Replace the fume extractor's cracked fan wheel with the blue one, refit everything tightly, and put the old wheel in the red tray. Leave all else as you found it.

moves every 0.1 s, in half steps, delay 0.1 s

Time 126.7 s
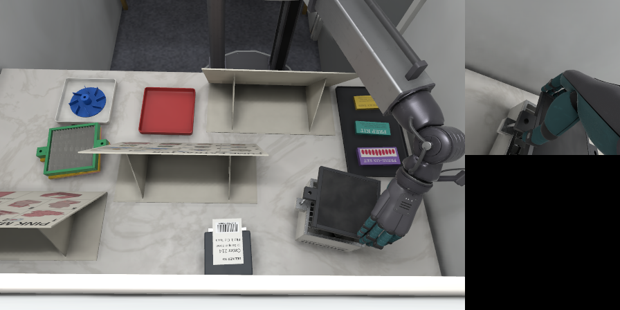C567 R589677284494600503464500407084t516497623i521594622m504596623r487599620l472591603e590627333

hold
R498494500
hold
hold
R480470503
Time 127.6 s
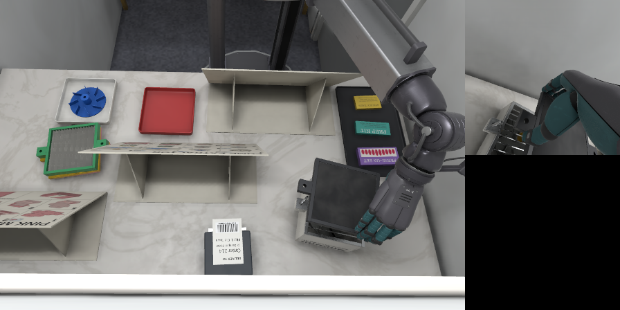C567 R582664285495600502465500406084t516497623i520594622m503596623r487599620l472591603e583616335

R423424516502498498500t502567477i500464499r502491501
R417430519502498498500
R411438521500498498500
R407450527500498498500
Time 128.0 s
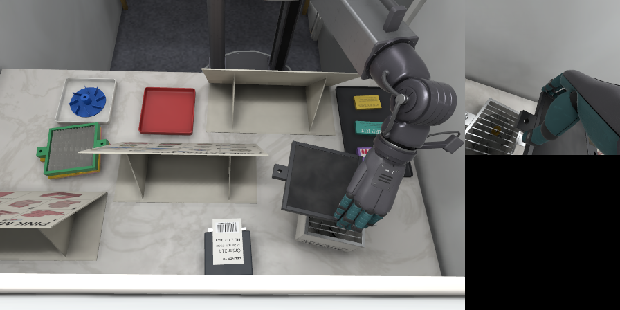C567 R565648288497600502467501406083t515497623i520594622m503596623r487599620l472591603e567602339

R403460531500498498500
R399470535500498498500t503566477m501472497r501489502
R397480537
R399490537502496500500
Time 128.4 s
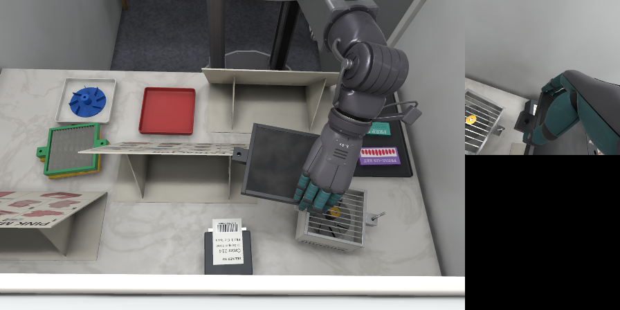C567 R545639295499600502468501405083t515497623i521594622m504596623r487599620l472591603e548595346

R399496539
R399502541500498500500
R399506543500498500500
R401508543502498500500
